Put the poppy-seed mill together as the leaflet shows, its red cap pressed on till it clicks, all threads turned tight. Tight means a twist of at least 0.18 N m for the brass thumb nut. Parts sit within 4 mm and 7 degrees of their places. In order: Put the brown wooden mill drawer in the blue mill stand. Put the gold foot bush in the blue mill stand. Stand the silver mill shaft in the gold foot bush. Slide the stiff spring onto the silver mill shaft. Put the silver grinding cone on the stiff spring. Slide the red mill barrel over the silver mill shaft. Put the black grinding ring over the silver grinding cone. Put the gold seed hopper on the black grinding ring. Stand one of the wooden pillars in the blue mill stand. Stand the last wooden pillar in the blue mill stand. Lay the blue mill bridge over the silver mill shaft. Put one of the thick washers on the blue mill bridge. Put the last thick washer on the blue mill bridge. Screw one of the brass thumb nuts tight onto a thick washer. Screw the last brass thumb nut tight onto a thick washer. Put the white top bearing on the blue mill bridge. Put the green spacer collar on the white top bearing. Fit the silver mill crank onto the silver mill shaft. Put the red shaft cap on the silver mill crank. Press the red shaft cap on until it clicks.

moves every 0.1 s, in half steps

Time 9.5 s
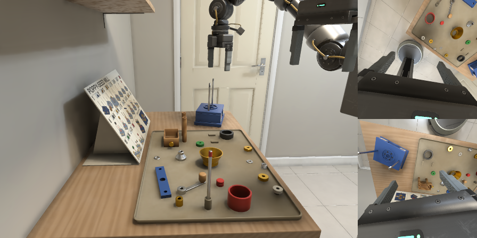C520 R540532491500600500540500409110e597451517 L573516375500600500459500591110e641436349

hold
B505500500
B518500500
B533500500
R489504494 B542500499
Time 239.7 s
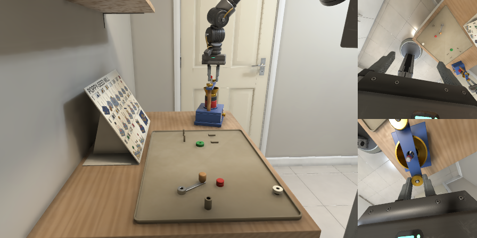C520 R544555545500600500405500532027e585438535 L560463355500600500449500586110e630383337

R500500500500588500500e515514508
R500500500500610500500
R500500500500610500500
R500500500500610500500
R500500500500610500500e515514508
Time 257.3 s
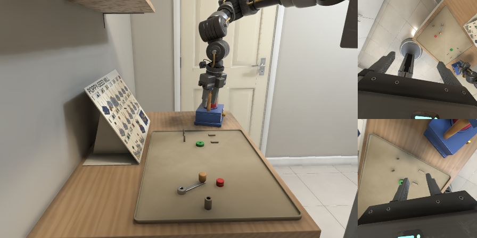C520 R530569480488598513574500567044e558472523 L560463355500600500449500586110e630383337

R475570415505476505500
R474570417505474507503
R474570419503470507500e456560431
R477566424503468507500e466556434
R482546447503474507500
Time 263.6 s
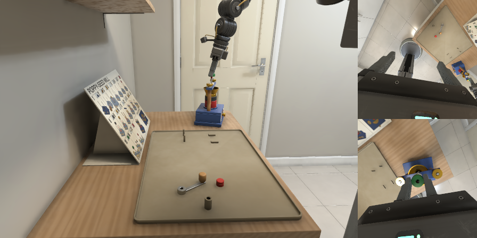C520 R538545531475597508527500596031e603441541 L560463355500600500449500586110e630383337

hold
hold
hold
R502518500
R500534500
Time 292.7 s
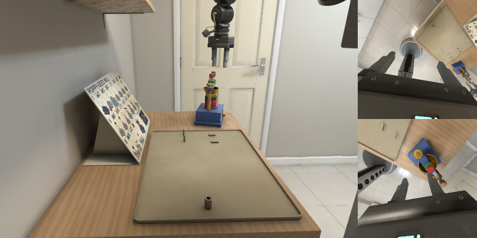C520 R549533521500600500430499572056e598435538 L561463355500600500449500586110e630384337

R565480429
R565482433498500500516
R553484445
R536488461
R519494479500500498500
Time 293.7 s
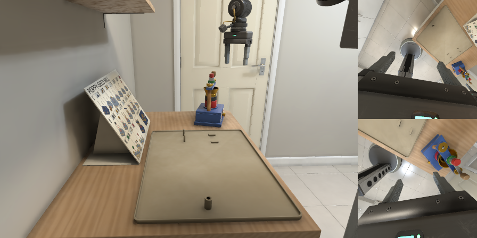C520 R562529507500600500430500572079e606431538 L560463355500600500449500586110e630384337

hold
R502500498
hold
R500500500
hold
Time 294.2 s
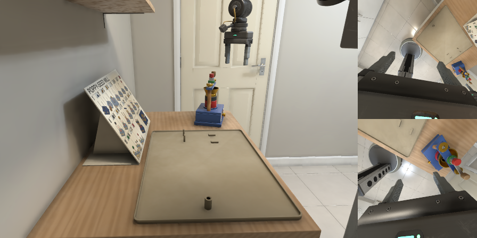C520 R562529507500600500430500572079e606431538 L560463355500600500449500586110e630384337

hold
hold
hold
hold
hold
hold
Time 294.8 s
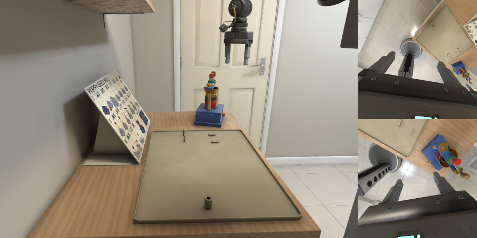C520 R562529507500600500430500572079e606431538 L560463355500600500449500586110e630384337

hold
hold
hold
hold
hold
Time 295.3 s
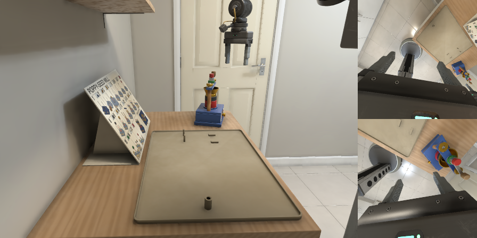C520 R562529507500600500430500572079e606431538 L560463355500600500449500586110e630384337

done
